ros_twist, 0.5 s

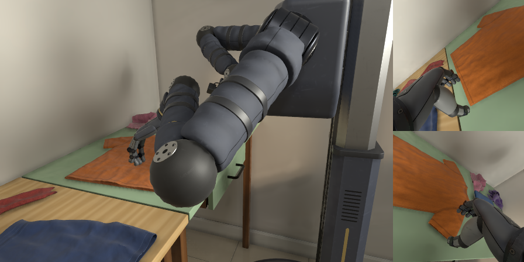R 330 -92 888, 0 0 -100, 93 -37 0, 67, tips 15 6 124, 21 87 126, 4 88 125, -12 88 122, -28 93 108. L 395 193 889, 0 0 -100, -100 -2 0, 68, tips 15 -5 124, 21 -87 126, 4 -88 125, -12 -88 122, -28 -93 108. Base. Camera 35 823 1201, 33 -89 -31, -94 -34 -4

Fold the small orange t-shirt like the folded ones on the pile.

right_twist: {linear: {x: 0.000, y: 0.000, z: -0.030}, angular: {x: 0.00, y: 0.00, z: 0.00}}
right_gripper: {position: 0.038}
right_thumb: {thumb_x: 0.000, thumb_y: 0.015, thumb_z: 0.000}
right_index: {index_x: 0.000, index_y: -0.021, index_z: 0.000}
right_middle: {middle_x: 0.000, middle_y: -0.023, middle_z: 0.000}
right_ring: {ring_x: 0.000, ring_y: -0.023, ring_z: 0.000}
right_little: {little_x: 0.000, little_y: -0.023, little_z: 0.000}
left_twist: {linear: {x: 0.001, y: 0.000, z: -0.030}, angular: {x: 0.00, y: 0.00, z: -0.02}}
left_gripper: {position: 0.038}
left_thumb: {thumb_x: 0.000, thumb_y: -0.015, thumb_z: 0.000}
left_index: {index_x: 0.000, index_y: 0.024, index_z: 0.000}
left_middle: {middle_x: 0.000, middle_y: 0.023, middle_z: 0.000}
left_ring: {ring_x: 0.000, ring_y: 0.023, ring_z: 0.000}
left_little: {little_x: -0.001, little_y: 0.026, little_z: 0.000}
cmd_vel: {linear: {x: 0.000, y: 0.000}, angular: {z: 0.000}}
